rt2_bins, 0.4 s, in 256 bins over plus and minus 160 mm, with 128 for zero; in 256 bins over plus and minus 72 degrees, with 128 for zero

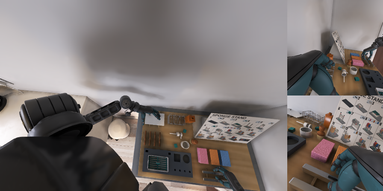R 435 -470 53, -18 19 -96, 71 70 0, 26, tips 15 26 124, 24 67 125, 6 67 125, -10 40 66. L 296 87 211, -15 -67 -73, -92 36 -15, 96, tips 15 12 123, 21 -106 124, 4 -106 125, -13 -107 122. Base. Camera 197 45 886, 25 30 -92, 77 -64 0

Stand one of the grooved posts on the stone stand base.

0 126 130 119 128 128 129 186 128 128 128 128 128 128 128 128 128 128 128 128 128 128 128 128 128 128 0 128 128 128 128 128 128 128 128 128 128 128 128 128 128 128
